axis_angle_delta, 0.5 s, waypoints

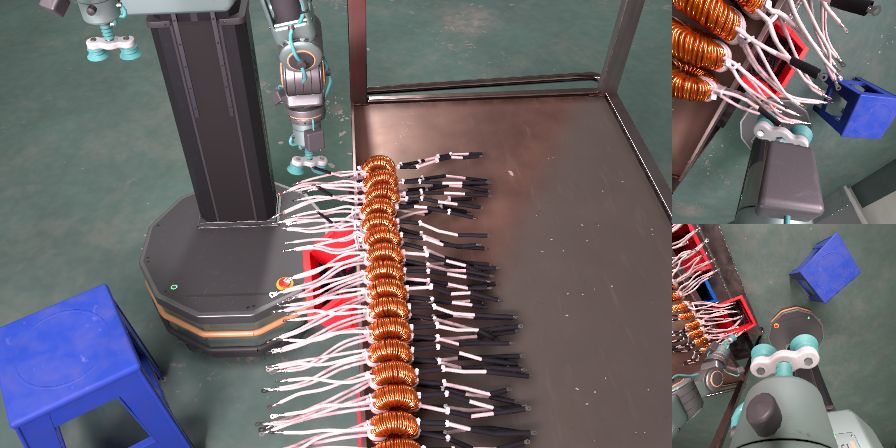R 459 6 370, 0 0 -100, 0 -100 0, 40. L 372 269 64, 20 0 -98, 38 -92 8, 40. Camera 1309 352 847, -71 -3 -70, 0 100 -4

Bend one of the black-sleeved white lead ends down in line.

right position: 0.0 0.0 0.0; rotation: 0.84 -0.53 -0.15 0.1
left position: 0.0 -0.2 -1.1; rotation: 0.98 0.19 -0.02 12.7
